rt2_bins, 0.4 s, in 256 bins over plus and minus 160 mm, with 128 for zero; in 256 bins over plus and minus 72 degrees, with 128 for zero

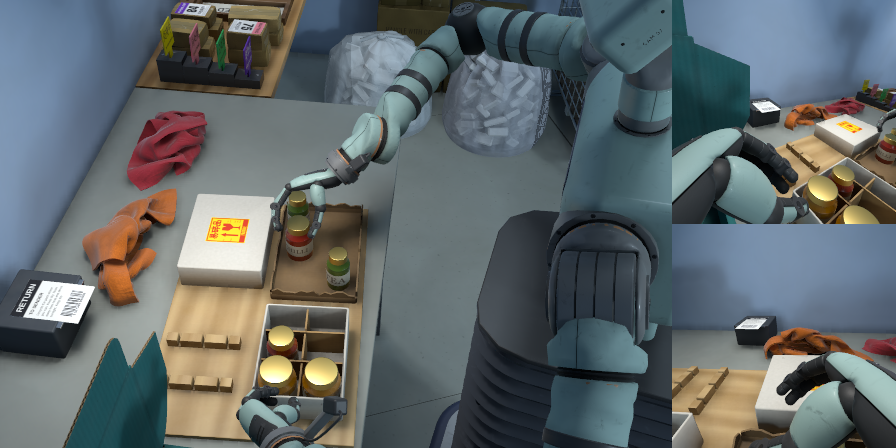R 504 28 119, -3 74 -67, 100 4 0, 47, tips 13 10 105, 18 69 105, 3 69 106. L 378 371 179, -1 -77 -64, -100 1 1, 14, tips 13 -26 105, 18 -53 105, 4 -53 106. Base. Camera 128 831 1037, 25 -65 -72, -94 -35 -1

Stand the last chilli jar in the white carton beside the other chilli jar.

0 136 99 128 129 128 125 108 128 128 128 128 128 128 128 128 128 128 128 128 128 128 128 209 128 128 128 128 128 128 128 128 128 128 128 128
